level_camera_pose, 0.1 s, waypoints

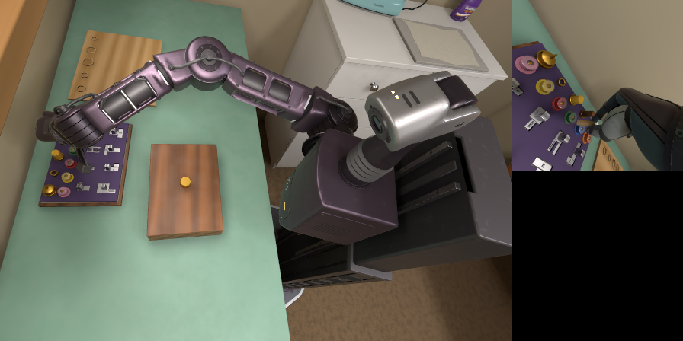R -321 608 351, -1 88 47, -100 0 -3, 0, tips 13 30 105, 14 48 106, 5 37 59, -8 34 52, -18 34 47. Base. Camera 1490, 20 87 45, 97 -23 0
R420652338499588547400500497000t500500500i500500500m500500500r500500500l500500500 B500500500

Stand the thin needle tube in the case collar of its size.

R415654323485578561403500477000t501507498i501494498m500500501
